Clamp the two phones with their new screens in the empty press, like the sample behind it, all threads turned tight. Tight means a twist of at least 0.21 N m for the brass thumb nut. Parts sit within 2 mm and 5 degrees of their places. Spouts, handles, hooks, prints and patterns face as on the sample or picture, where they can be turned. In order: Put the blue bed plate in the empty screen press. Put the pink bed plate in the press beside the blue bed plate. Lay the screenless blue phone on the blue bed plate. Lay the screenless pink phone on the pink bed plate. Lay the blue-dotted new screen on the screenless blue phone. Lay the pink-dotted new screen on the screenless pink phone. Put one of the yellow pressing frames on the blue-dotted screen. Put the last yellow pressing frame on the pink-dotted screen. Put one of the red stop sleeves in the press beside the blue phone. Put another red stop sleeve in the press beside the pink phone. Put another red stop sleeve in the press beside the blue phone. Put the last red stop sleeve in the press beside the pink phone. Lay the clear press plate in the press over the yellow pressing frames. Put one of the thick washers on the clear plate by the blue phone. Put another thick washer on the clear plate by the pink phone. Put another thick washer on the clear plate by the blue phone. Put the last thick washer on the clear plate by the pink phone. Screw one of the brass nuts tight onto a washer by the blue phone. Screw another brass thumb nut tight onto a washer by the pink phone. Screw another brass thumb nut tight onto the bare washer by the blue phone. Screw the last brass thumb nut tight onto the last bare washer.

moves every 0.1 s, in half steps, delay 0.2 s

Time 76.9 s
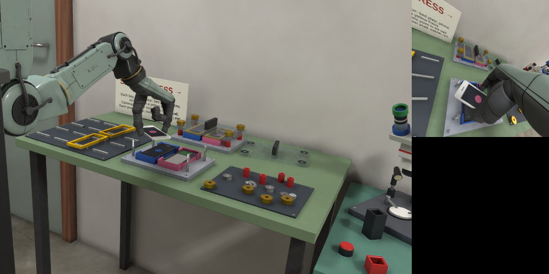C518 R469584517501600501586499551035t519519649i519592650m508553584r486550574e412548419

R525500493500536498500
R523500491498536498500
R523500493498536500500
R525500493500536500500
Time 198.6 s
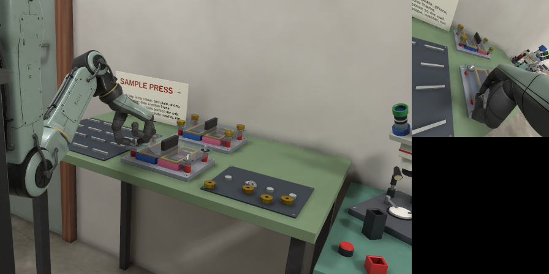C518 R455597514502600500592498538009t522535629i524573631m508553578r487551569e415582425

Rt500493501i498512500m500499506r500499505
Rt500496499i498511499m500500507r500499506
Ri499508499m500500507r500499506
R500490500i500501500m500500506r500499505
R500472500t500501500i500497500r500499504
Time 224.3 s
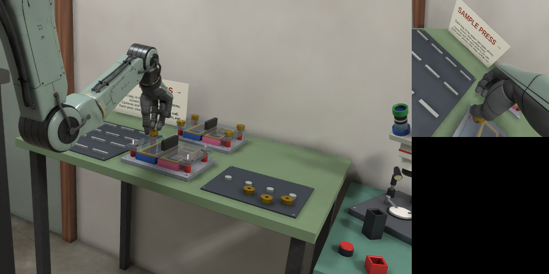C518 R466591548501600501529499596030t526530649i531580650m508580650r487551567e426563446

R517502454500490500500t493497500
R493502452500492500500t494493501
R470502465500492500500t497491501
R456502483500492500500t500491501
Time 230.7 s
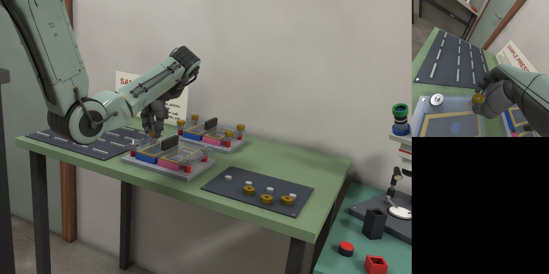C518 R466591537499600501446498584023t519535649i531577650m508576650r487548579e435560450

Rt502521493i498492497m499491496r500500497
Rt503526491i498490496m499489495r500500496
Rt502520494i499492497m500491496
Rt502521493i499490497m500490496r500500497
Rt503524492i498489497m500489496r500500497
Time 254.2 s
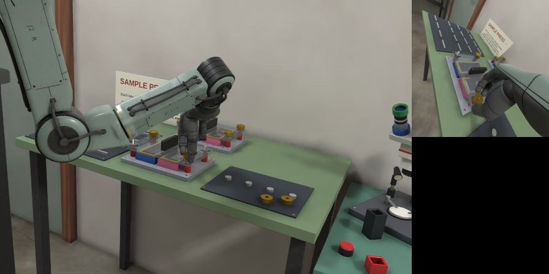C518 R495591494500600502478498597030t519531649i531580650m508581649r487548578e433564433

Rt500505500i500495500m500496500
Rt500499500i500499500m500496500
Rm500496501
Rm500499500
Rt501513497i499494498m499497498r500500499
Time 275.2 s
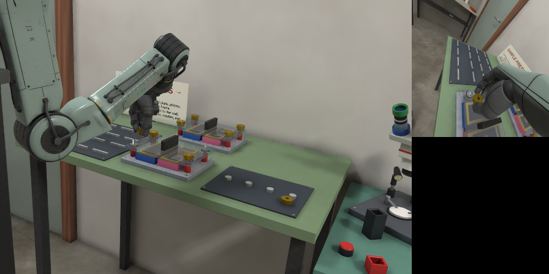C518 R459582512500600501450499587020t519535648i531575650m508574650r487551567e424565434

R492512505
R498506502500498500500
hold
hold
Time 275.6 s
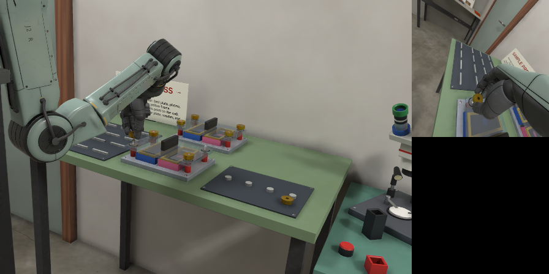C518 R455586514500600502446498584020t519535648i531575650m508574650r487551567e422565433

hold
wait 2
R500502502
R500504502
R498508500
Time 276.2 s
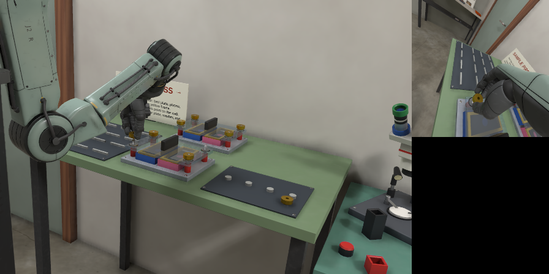C518 R455586515500600502446498584020t519535648i531575650m508574650r487551567e422565434

R498514500
R500516500
R500512500500506500500
R500506500500536500500
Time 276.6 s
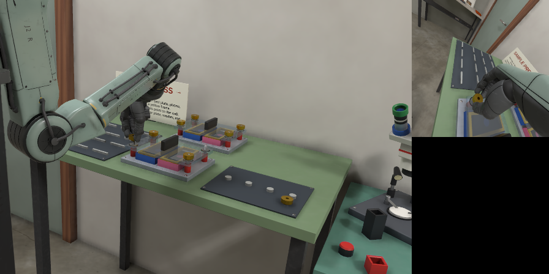C518 R454589515500600502446498584020t519535648i531575650m508574650r487551567e422565433

R500502500502568500500
R500500500502578500500
R500500500500572500500
R500502500500566498500
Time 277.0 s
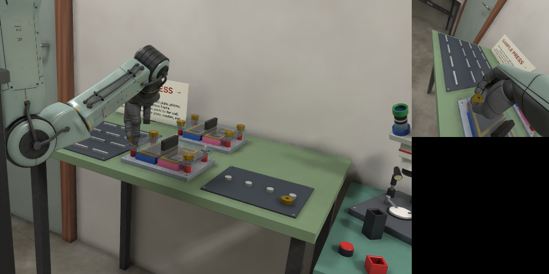C518 R454590515500600502478498597020t519535648i531575650m508574650r487551567e416565427

R500502500502564498500
R500500500502560498500
R500500500500558498500
R500500500500548500500
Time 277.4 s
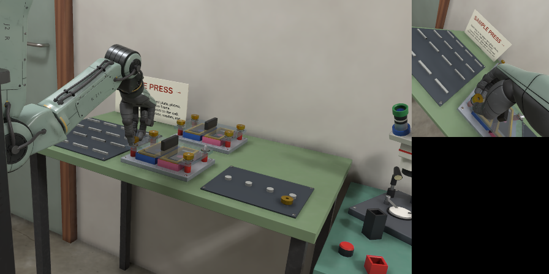C518 R454590515501600502528498596020t519535648i531574650m508574650r487551567e409565416

R500500502502526500500
hold
hold
R502502504t502511498i499495499m500496499r500501500
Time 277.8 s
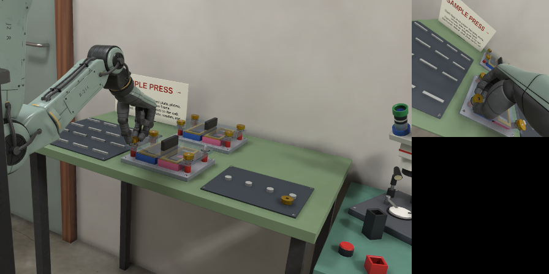C518 R454590515502600502554497584020t519535648i531574650m508574650r487551567e409564412

R503504506t501504499i500498499m500498499
R503504506t500501500i500501500m500501500r500499500
R501504508500498502500t500500499r500499500
R492504521500496502500i500502500m500502500
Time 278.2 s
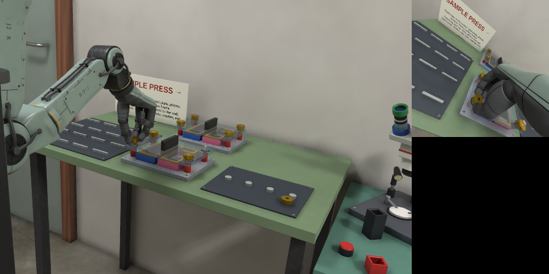C518 R455590515502600502554497584021t518533649i531573649m508573649r487552567e409564413

R484502538500494500500t501501499i500502500m500502500
R495502547500492500500t502502499i500503500m500503500
R515500547500490500500i500503500m500503500
R535500530500490500500t500506499
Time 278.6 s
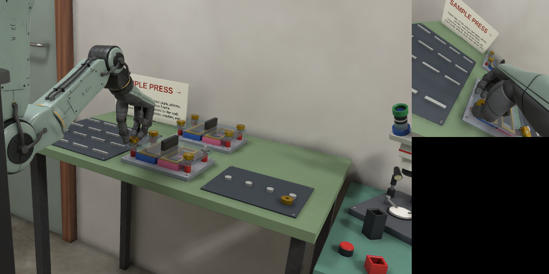C518 R453590522501600502550498586031t519526649i531576649m508576649r487551567e412565418

R547500509502492500500t498506499
R544500483502492500500t494505499
R530502461500490500500t493500500
R505502453500490500500t494497501
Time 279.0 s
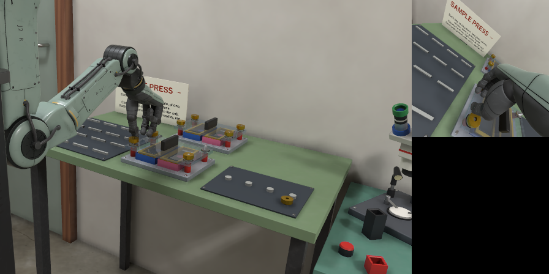C518 R460590526501600502545498589025t523534647i531578649m508578649r487551567e414565423

R481502456500490500500t496494501
R465502472500492498500t499495501
R457502491500492500500t502495501
R459500514498492500500t503497501
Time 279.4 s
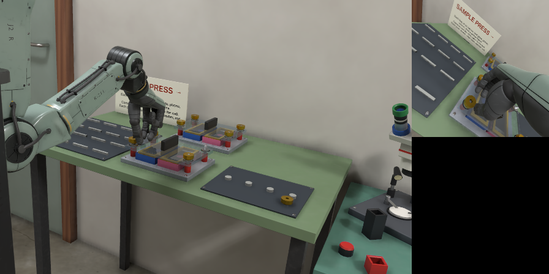C518 R460590516501600503539497592026t515533647i531578649m508578649r487551567e410565418

R467500532498492500500t504499500
R487500544500492500500t504502500
R507500548502492502500t504505500
R530500537500492502500t502508499
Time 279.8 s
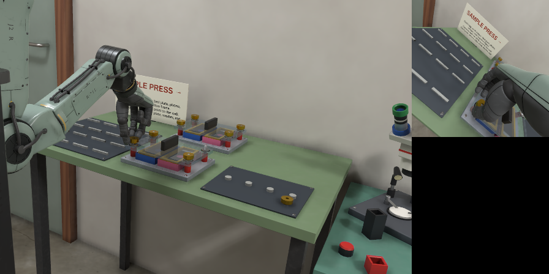C518 R451591520501600502533498594035t517524649i531578649m508578649r487551567e410565416

R546498519500492500500t499509499
R548498493502492500500t495507499
R539502468500490500500t492502499
R517502454500490498500t493497500
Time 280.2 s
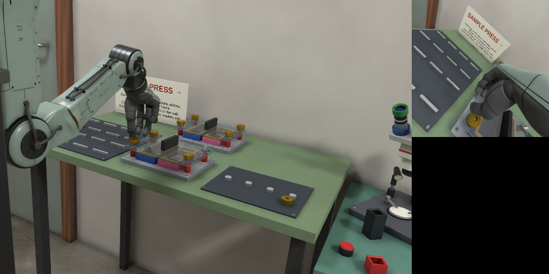C518 R457590526500600502528498596025t525534648i531578649m508578649r487551567e414565424

R493502454500492498500t494493501
R470502465500492500500t497491501
R458502480500492500500t500491501
R456502503498492500500t504493501
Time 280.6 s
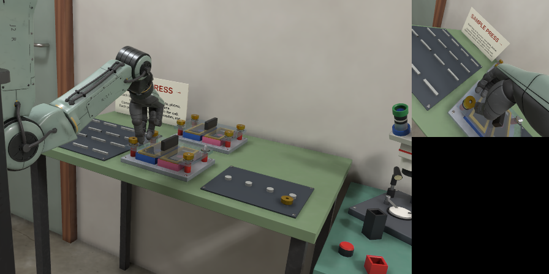C518 R458590517501600503520497598025t513534647i531578649m508578649r487551567e410565419

R462500524498492500500t506496501
R480500540500492502500t505500501
R499500546500492502500t504504500
R522500540500492500500t502507500
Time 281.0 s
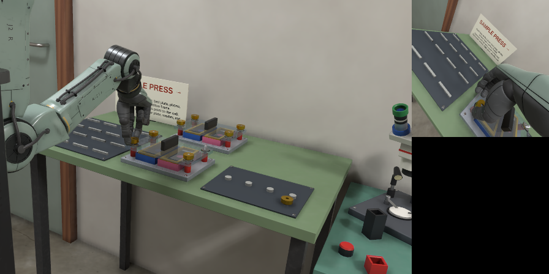C518 R450591520500600502514498599037t518522649i531578649m508578649r487551567e411565419

R541500528502490500500t499509499
R549500503502492500500t494509499
R546502475500492500500t491504499
R525502457500490500500t491498500
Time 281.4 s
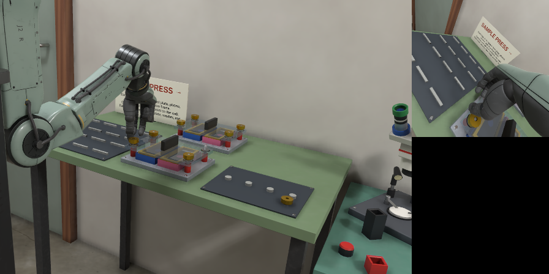C518 R456590526500600502508498600024t525535648i531578649m508578649r487551567e416565427

R503502451500490500500t494494501
R477502458500492500500t497492501
R461500474500492500500t500492501
R457500497500492500500t502495501
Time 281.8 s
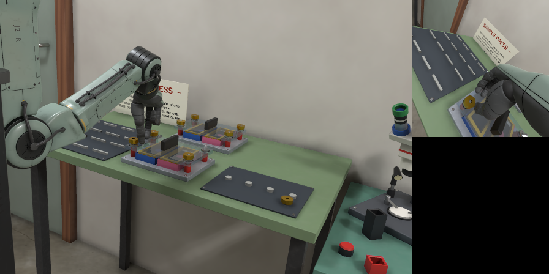C518 R459591518500600502502498600025t515534647i531578649m508578649r487551567e414565425

R460502516500492500500t504498501
R474502535498492500500t505502500
R491500545500492500500t505505500
R515498545500492500500t503508499
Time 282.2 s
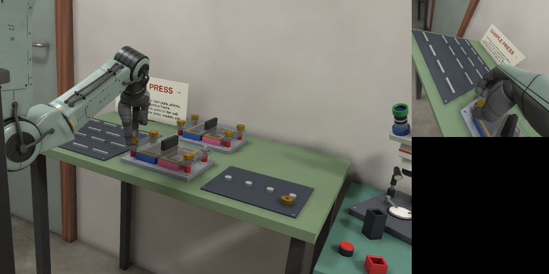C518 R449591519500600502495498600037t517522649i531578649m508578649r487551567e412565422

R536500536500492500500t499510499
R548498513502492500500t494509498
R549500485502492500500t491503499
R532502462500490500500t492498500
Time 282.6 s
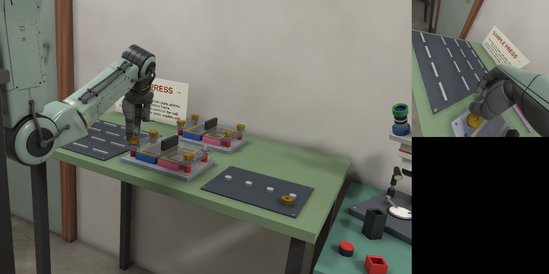C518 R454591527500600502489498599024t524535648i531578649m508578649r487551567e418565430

R511500453500490500500t494494501
R487500457500492500500t497492501
R468502467500492500500t500492501
R459500488500492500500t502495501
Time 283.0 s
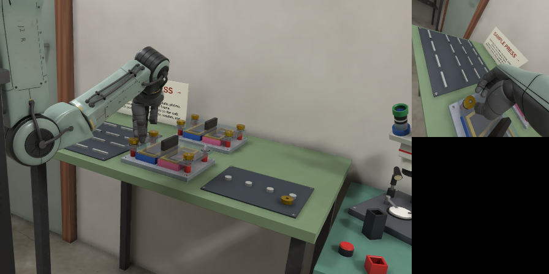C518 R458591519500600502483498599024t514535647i531578649m508578649r487551567e417565428

R457502509498492500500t505497501
R467500530500492500500t505501501
R480500542500492500500t505504500
R505500546500492500500t503508499
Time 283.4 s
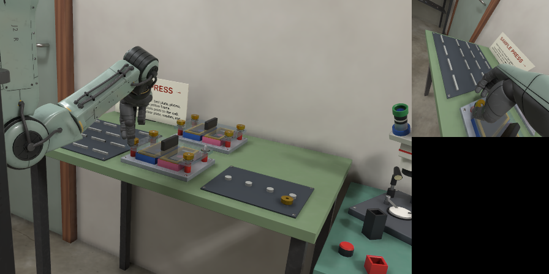C518 R449591517500600502477498597036t516523649i531578649m508578649r487551567e413565424

R529500541500492502500t499510499
R547498521502492500500t495509499
R554500496502492500500t491503499
R539502472500492500500t492498500
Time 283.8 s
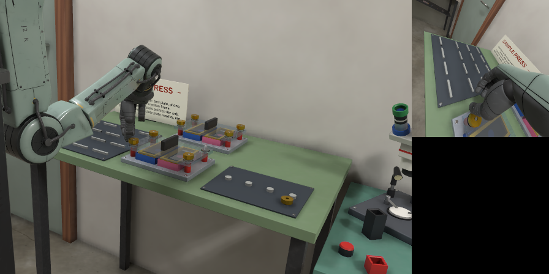C518 R450591526499600502471498596026t526533648i531578649m508578649r487551567e418565430

R519500456500490500500t494494501
R495500454500492500500t497492501
R474500463500492500500t500492501
R460500480500492500500t502495501
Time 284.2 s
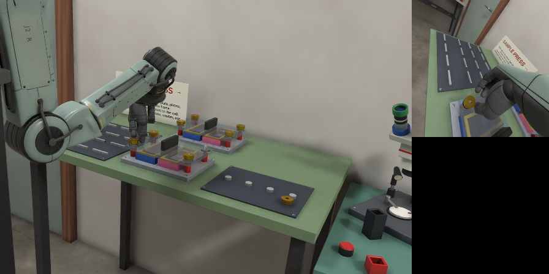C518 R457591520499600502465498594024t515535647i531578649m508578649r487551567e420565432

R456500501500492500500t505497501
R462500522498492500500t505501500
R474500539500492500500t505504500
R497500549500492500500t503507499
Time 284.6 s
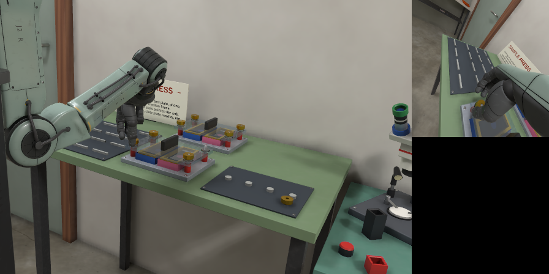C518 R449591516499600502459498591035t516524649i531578649m508578649r487551567e416565427

R521500546500492500500t499509499
R541498528502492500500t494509499
R553500504502490500500
R546502479500490500500t491498500
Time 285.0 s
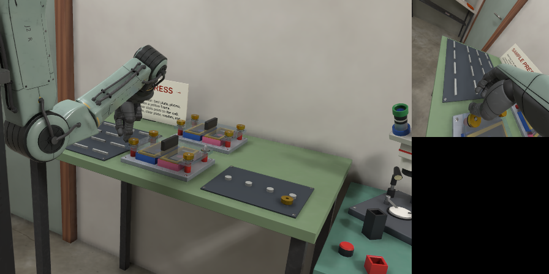C518 R448591525499600501454498589027t528532648i531578649m508578649r487551567e420565433

R528502461500492500500t493493500
R503500455500492500500t496491501
R486498459500492500500t499494501
R487500473t502496501
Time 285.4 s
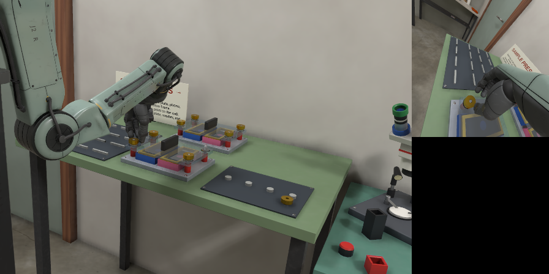C518 R456591519499600502447498585027t514532647i531578649m508578649r487551567e423565435

R499500488t503498501
R504500496t503500500i500502500m500502500r500499503
Rt503502500m500503500r500499506
Rt503503500r500497508
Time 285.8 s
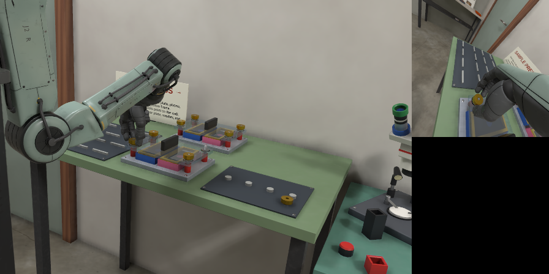C518 R454591515499600502446498584031t516528648i531578649m508578649r487551567e421565432

Rr500499507
Rm500499500r500499507
Rt501504500i500497500m500496500
hold
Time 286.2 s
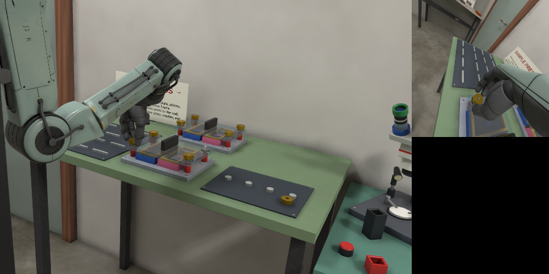C518 R454591515499600502446498584030t519531648i531580649m508581649r487548577e421565432

Rt500504500i500497500m500496500
Rt500499500i500497500m500496500
Ri500497500m500496500
Ri500496500m500501500
Rt500504499i499499500m500498499
Rt501512498i499497499m500495498r500501497
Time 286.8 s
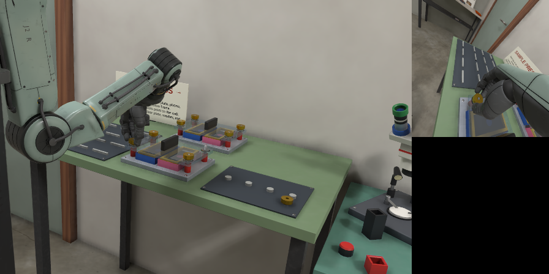C518 R454591515499600502446498584024t519533648i531576650m508575650r487548580e421565433

Rt501514497i499496498m500494498r500500496
Rt501515497i499493498m499493498
Rt502517496i499492498m499492497r500500496
Rt502518495i498491498m499491497
Rt502519494i498490497m500490496r500500497
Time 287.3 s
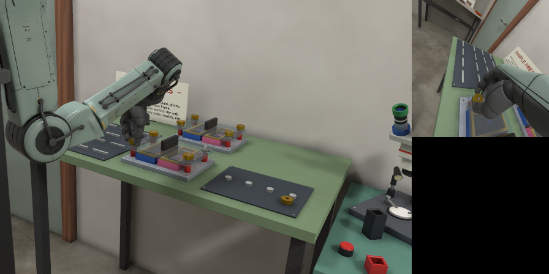C518 R454591515499600502446498584020t519536648i531575649m508575649r487548576e421565433

Rr500501497
R500500502500506500500r500501497
R500500500500536500500
R500500500500568500500t502521494i498490497m499490496r500501497
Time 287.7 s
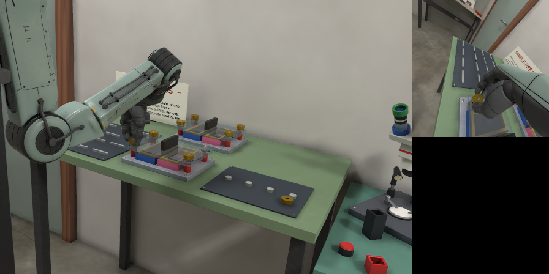C518 R454591515499600502446498584019t519536648i531575650m508574649r487549572e421565432

R500500500500578498500t504525492i498488496m499488495
R500500500502570498500t506528490i498486495m499486494r500501498
R502500502502564498500r500501498
R502500500502560500500i497488496r500502499
